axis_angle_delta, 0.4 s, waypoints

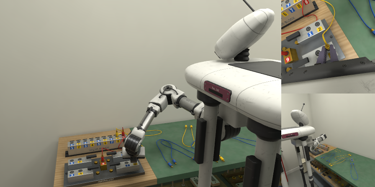R 505 345 74, 63 -15 -77, -25 -97 -1, 13. Base. Camera -588 589 774, 93 -24 -29, -26 -96 -2

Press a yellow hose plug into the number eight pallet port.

position: 0.0 0.0 0.1; rotation: 0.74 -0.67 -0.13 0.1; gripper: 2.5
base: 0.0 0.0 0.0
